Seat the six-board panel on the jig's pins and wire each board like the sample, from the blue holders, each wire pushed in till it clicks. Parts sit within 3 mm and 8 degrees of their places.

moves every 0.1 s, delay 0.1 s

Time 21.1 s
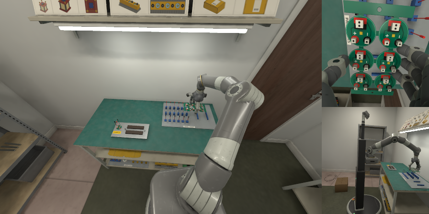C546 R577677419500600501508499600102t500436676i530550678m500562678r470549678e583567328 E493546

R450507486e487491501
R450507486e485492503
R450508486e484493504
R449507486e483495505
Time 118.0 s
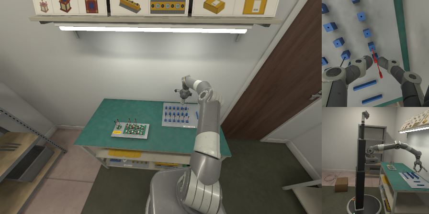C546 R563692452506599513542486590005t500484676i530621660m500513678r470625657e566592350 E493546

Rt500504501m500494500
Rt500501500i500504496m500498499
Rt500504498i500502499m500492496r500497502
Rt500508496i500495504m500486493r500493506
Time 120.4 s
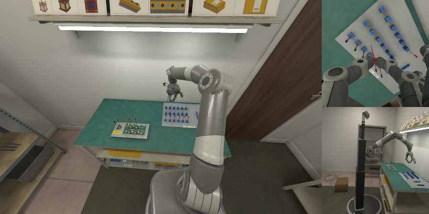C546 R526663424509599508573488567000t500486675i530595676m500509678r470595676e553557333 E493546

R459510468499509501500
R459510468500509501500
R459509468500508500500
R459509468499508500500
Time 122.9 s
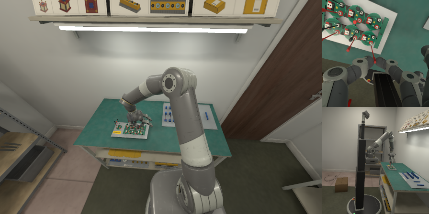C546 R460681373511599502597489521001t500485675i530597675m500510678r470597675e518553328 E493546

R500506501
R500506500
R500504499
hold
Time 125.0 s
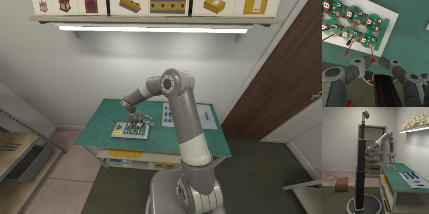C546 R460685373511599502597489521013t500481676i530613665m500517678r470615664e517554330 E493546

Ri500510493r500508493
R500499500i500506495r500505496
R500497500
R500495500i500502498
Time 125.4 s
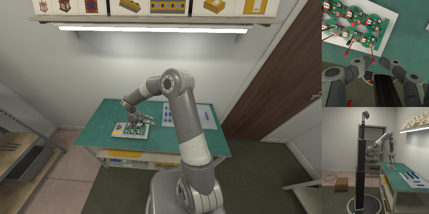C546 R460685373511599502597489521013t500480676i530622659m500517678r470624658e517554330 E493546

R500491500i500504496
R499488499
R498487499
R498488500
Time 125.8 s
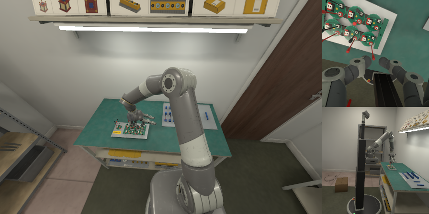C546 R459680373511599503597489520014t500480676i530622660m500517678r470624657e518552328 E493546

R499493500
hold
hold
R500504500
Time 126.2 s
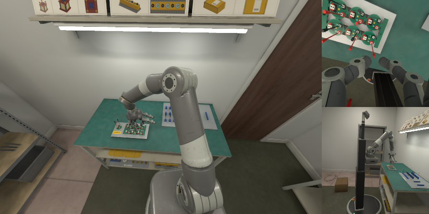C546 R459678373511599502597489521014t500480676i530622660m500517678r470624657e518551327 E493546

R500507500
R500511500
R500514500
R500514500
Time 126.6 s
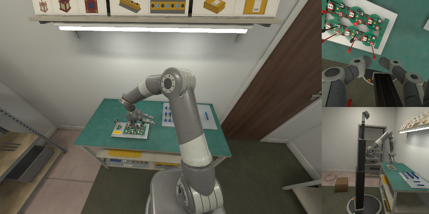C546 R459683373511599502597489521014t500480676i530622660m500517678r470624657e517553329 E493546

R500510500
R500505500
hold
hold
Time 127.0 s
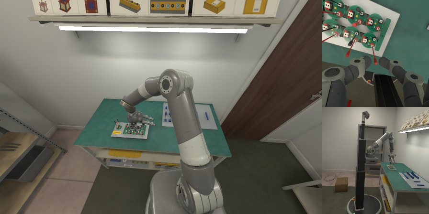C546 R459686373511599502597489521014t500480676i530622660m500517678r470624657e516555330 E493546

Rt500504500i500503497m500495499
Rm500494499
Rt500505500m500494500
Rt500505500m500496500
Rt500504500m500496500
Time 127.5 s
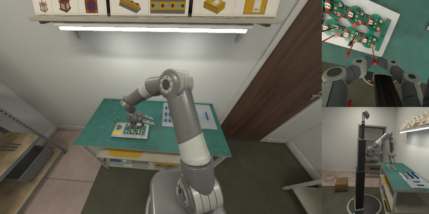C546 R459685373511599502597489521004t500484676i530621660m500512678r470624657e516555330 E493546

Rt500501499m500497498
Rt500505498i500501499m500490496r500496504
Rt500509496i500497502m500484493r500493506
Rt500510495i500494505m500483492r500493506
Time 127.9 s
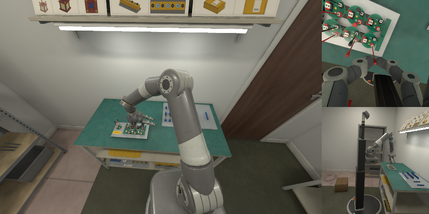C546 R459685373511599502597489521001t500485676i530618663m500510677r470621660e516555330 E493546

Rt500511495i500493505r500492506
Ri500495503r500492506
Ri500496503r500492506
Ri500493504r500492505
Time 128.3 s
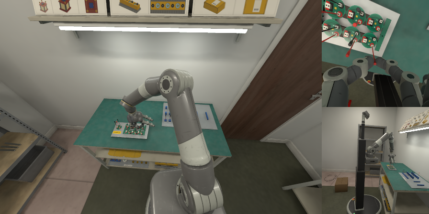C546 R459685373511599502597489521000t500486675i530610668m500509677r470612667e516555330 E493546

Rt500513495m500480491r500493505
R500501500t500520490i500498501m500470483r500495503
R500502500t500522489i500496502m500468481r500495503
R500504500i500495503m500468481r500499500
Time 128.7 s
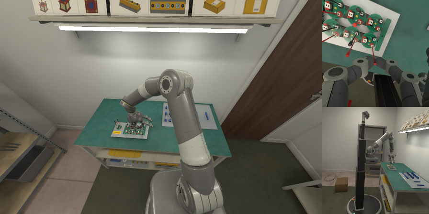C546 R459686373511599502597489521000t500487675i530605672m500509677r470604672e516555330 E493546

R501506500r500498501
R501507500i500496502r500497501e501505505
R501508500
R501508500r500496502
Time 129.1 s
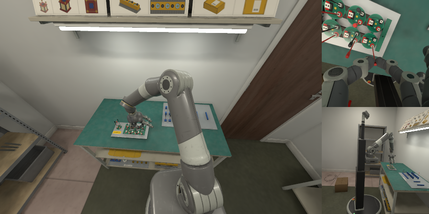C546 R458687374511599503597489521000t500487674i530599675m500509677r470601673e516555331 E493546

Ri500498501r500495502
hold
hold
R501504499t500510496m500482492r500501500
R500501499t500499500i500501499m500499500r500503499
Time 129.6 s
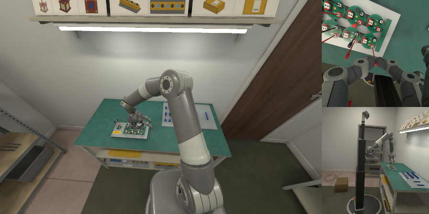C546 R458687374511599503597489521000t500488674i530597676m500510677r470596676e516556331 E493546

R500499500t500498500m500501500
R501498500t500497500m500502500
R501496500t500497500i500501500m500502500
R500494500
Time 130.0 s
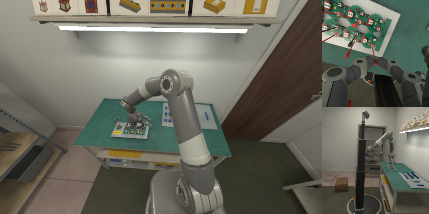C546 R459686373511599502597489521005t500485674i530598675m500513678r470598675e517555330 E493546

R500489500t500499500
R501484500500499500500t500501500
R504476502500495500500t500501500i500507496m500502500r500508496
R508471505500490500500t500499501i500514491m500503500r500516490
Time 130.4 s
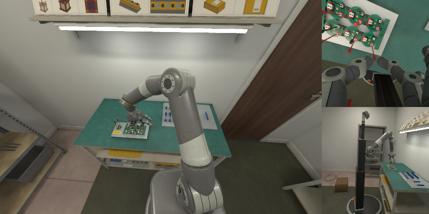C546 R459680373511599503597489522006t500484674i530599675m500514678r470599675e519551327 E493546

R522478512500487500500t500497501i500520487m500503500r500516490
R537489520500485499500r500514490e526494499
R544498526499484500500i500512491m500502500r500512491
R545504526499484500500i500506494r500509493
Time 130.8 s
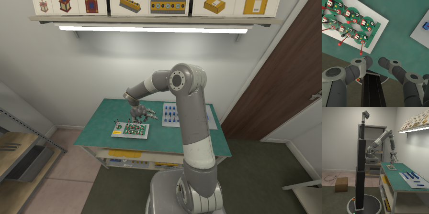C546 R471672380510599505590489542011t500482675i530619662m500516678r470617663e529547325 E493546

R544507525500485500500
R543506525500485500500i500503497r500502498
R545506526500484499500i500503497
R545506526500484499500i500503497e528506505
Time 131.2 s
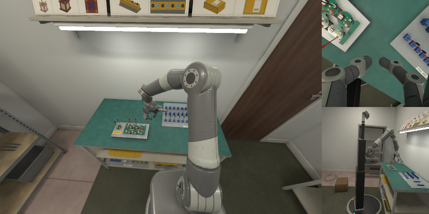C546 R491675391508599507577489563013t500481675i530620661m500518678r470623658e540549327 E493546

R544506525500485500500i500503497r500503497
R545505525501485500500i500503497
R545505526501484500500i500507494
R544506525500484500500i500507494
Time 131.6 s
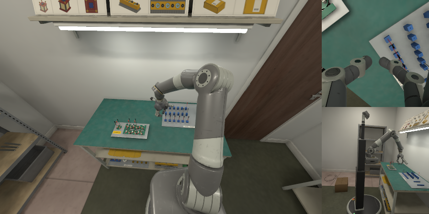C546 R511677402507599509559489580013t500481675i530618663m500518678r470622659e552552329 E493546

R544507525500485500500i500508493e528514506
R544506526500485500500i500503497e529515506
R544505526500484500500e527516505
R544505525501484499500e525517505
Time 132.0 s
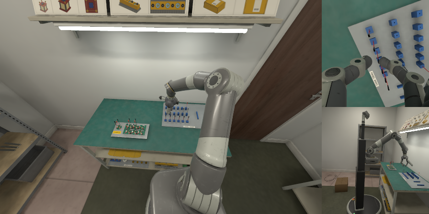C546 R530680414504599510538489592013t500481675i530625657m500518678r470622659e564559331 E493546

R545506525501485499500
R544506525501485500500
R543506525500484500500
R539506523500484500500
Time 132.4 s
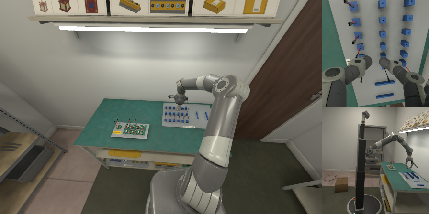C546 R548682423502599511518489598013t500481675i530625657m500518678r470622659e572565333 E493546

R528506517501487500500
R518505510501490499500
R508502504
hold
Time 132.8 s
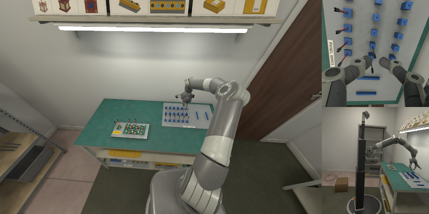C546 R561685431500599511496489599013t500481675i530625657m500518678r470622659e578574335 E493546

hold
R499500500500500500500
hold
R500500500
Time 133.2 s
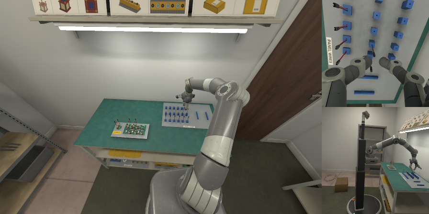C546 R561685431500599511496489599013t500481675i530625657m500518678r470622659e578574335 E493546

hold
R500503500
R499507500500499500500
R499511500
R499514499
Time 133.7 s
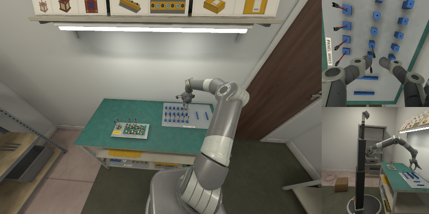C546 R561687431500599511495489599013t500481675i530625657m500518678r470622659e579575336 E493546

R499513499e504507502
R500510500t500503500m500496500r500503498
R501506500501501500500t500504500
R500502500501502500500m500496500
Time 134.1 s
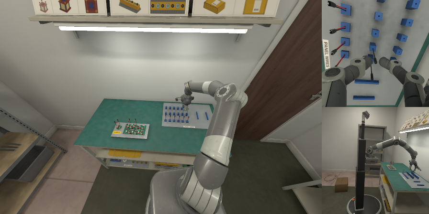C546 R561692431500599511496489599010t500482675i530625657m500516678r470623658e580578337 E493546

Rt500504500m500495500
Rt500504500
Rm500495500
Rt500501499i500499501m500496498r500499501
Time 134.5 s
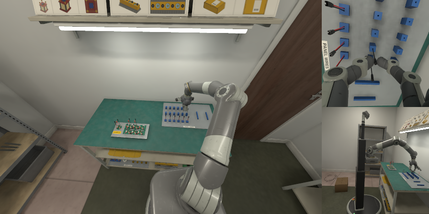C546 R561693431500599512497488599003t500486676i530625657m500512678r470625657e580577337 E493546

Rt500505498i500494505m500490495r500494505
R500499500t500509496i500493506m500484492r500493506
R500496500t500510496i500492506r500492506
R500491500t500511495i500492506m500484493r500492506
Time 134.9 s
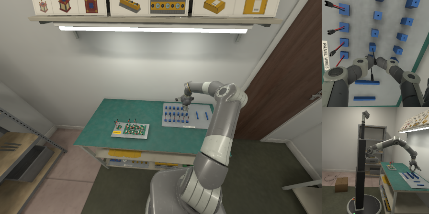C546 R561692431500599512497488599001t500486675i530619661m500510677r470619661e579577337 E493546

R500488500i500492506r500492506
R500487500t500510496i500492505r500492505
R500486500i500492505r500492505
R500484500i500492505r500492505
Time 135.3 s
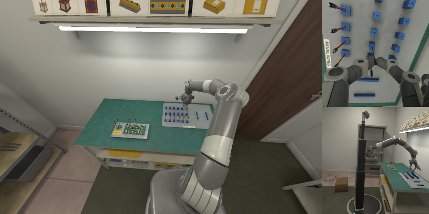C546 R561687431500599512497488599000t500487675i530609668m500511677r470609668e579574335 E493546

R499478499500504500500i500492505r500492505
R497472498499509500500i500492505r500492505
R492464496499512500500i500493504r500492504
R485459492500514500500e488476488
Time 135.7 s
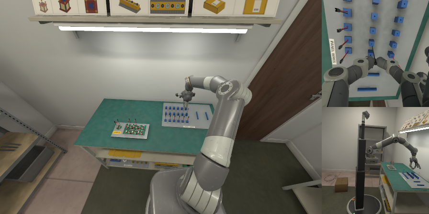C546 R560676430501599511506488599000t500487675i530600674m500511677r470600674e575567332 E493546

R474465486500515500500e486475487
R466476481500514500500e482476488
R459489479499514500500e479480491
R457499477499514500500e479485495
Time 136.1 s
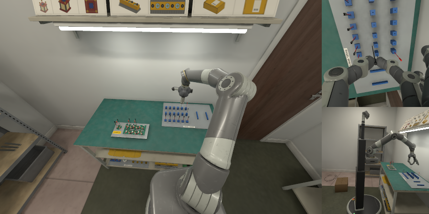C546 R550663425503599512525488596000t500487675i530597676m500511677r470596676e570558328 E493546

R456505477499514500500e479488497
R457508477500515500500e479490498
R457509477500515501500
R457508477500514501500
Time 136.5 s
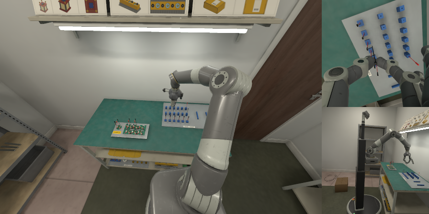C546 R528665414506599510549488586000t500487675i530597676m500511677r470596676e559551326 E493546

R456508476499514500500
R456508476499514500500
R456508477500514500500
R457509477500514501500e478499503
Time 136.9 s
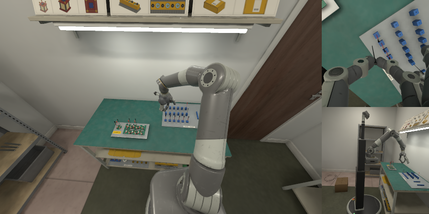C546 R509669403508599508567488573000t500487675i530597676m500511677r470596676e547549326 E493546

R457508477500514501500e479501503
R457509477500514500500e476502503
R457508477500514500500e475503503
R456508477500514501500
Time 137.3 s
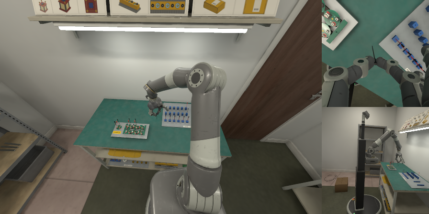C546 R492672395509599507580488559000t500487675i530597676m500511677r470596676e539549327 E493546

R457508477500514501500
R457509477500514500500
R458509478500514500500
R462509480500514501500e477508504
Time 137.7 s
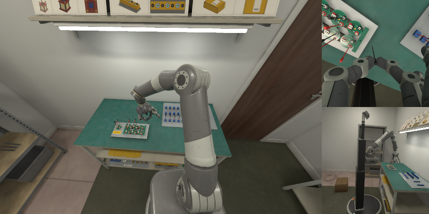C546 R470676383511599504592489537000t500487675i530597676m500511677r470596676e524552329 E493546

R474510485500512501500
R485510492500509501500
R494506497500505500500
hold
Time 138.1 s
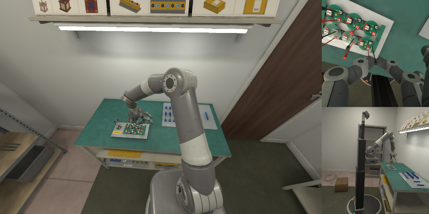C546 R460681378511599502597489521000t500487675i530597676m500511677r470596676e518554330 E493546

R500500500
hold
hold
R499503501
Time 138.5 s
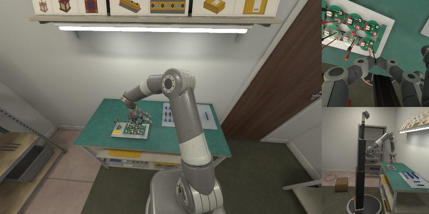C546 R459681378511599502597489521000t500487675i530597676m500511677r470596676e518555330 E493546

R499505502
R499506502
R500506501
R500506500
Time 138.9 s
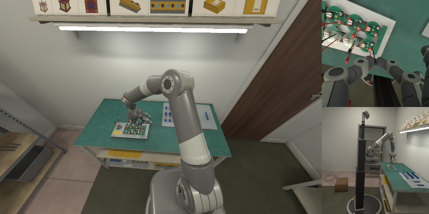C546 R459683379511599502597489521000t500487675i530597676m500511677r470596676e517556331 E493546

R500506500
hold
hold
hold
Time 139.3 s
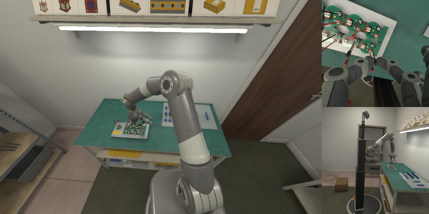C546 R459685379511599502597489521000t500487675i530597676m500511677r470596676e517557332 E493546

R500502499t500516492i500500499m500476488r500501499
R500504500t500521489m500469482
R500505500i500499500m500468482r500499500
R500506500i500499501
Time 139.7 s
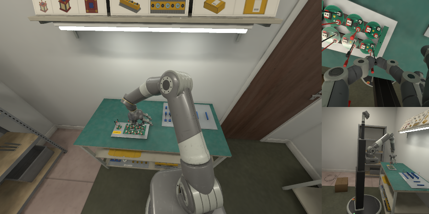C546 R459686379511599502597489521000t500488674i530597675m500510677r470596675e516557332 E493546

R501507499i500498501
R501508500
R501508500
hold
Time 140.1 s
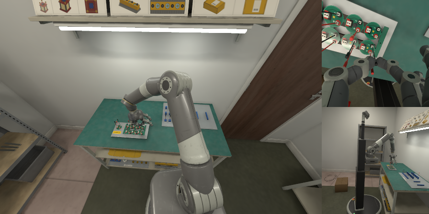C546 R459687379511599503597489521000t500489674i530594676m500511677r470595676e516558333 E493546

hold
R500504499t500510496m500483493
R500501499t500499500m500499500
R500499499t500498500m500501500
R500498500t500497500m500502500
R500496500t500497500m500502500
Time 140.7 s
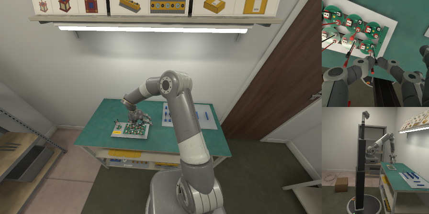C546 R459686379511599503597489521003t500486674i530594676m500513678r470595676e516557332 E493546

R500493500
R500489500t500499500
R501484500t500501500e507494496
R504476502500497500500t500499501i500511494m500502500r500511495
